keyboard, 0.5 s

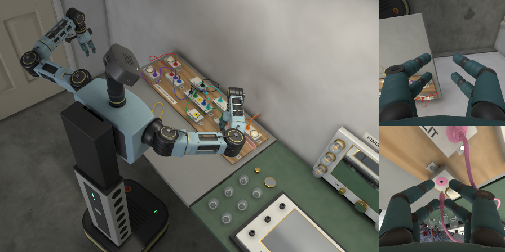R 298 1406 1065, -1 95 -32, 100 -1 -5, 22, tips 19 -19 131, 19 19 131, -19 11 129, -19 -11 129. L -447 1272 1476, 12 99 8, -54 0 84, 33, tips 19 25 131, 19 -25 131, -19 -25 131, -19 24 131. Base. Camera 1500, 6 79 61, 100 -7 0

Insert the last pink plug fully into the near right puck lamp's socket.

R> a1 f20 w3
